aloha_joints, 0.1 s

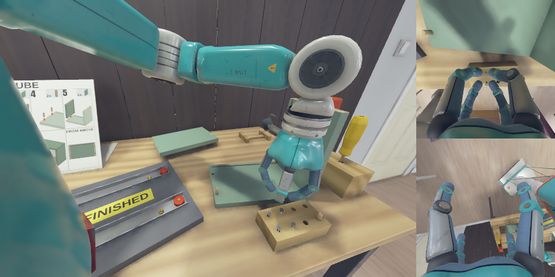R joints 9 147 4 84 -33 104 92, 306 -455 530, 0 0 -100, 0 100 0, 126, tips 0 -73 123, 72 0 123, 0 72 123, -72 0 123. L joints 68 38 -72 108 -106 88 94, 389 112 79, -1 1 -100, 98 21 -1, 21, tips 0 17 123, 17 0 124, 0 -17 123, -17 0 123. Torso joints 447. Base. Head 46 26. Camera 141 66 292, 63 65 -43, 72 -70 0
[1.184, 0.661, -1.265, 1.887, -1.846, 1.542, 1.644, 0.17, 0.000, 0.017, 0.123, 0.017, 0.000, 0.124, 0.000, -0.017, 0.123, -0.017, 0.000, 0.123, 0.158, 2.562, 0.064, 1.468, -0.582, 1.819, 1.614, 1.00, 0.000, -0.073, 0.123, 0.072, 0.000, 0.123, 0.000, 0.072, 0.123, -0.072, 0.000, 0.123, 0.447, 0.000, 0.000, 0.000, 0.799, 0.448]

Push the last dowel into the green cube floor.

[1.233, 0.524, -1.263, 1.735, -1.850, 1.552, 1.668, 0.17, 0.000, 0.018, 0.123, 0.018, 0.000, 0.123, 0.000, -0.018, 0.123, -0.018, 0.000, 0.123, 0.158, 2.562, 0.064, 1.468, -0.582, 1.820, 1.614, 1.00, 0.000, -0.073, 0.123, 0.072, 0.000, 0.123, 0.000, 0.072, 0.123, -0.072, 0.000, 0.123, 0.447, 0.000, 0.000, 0.000, 0.797, 0.448]
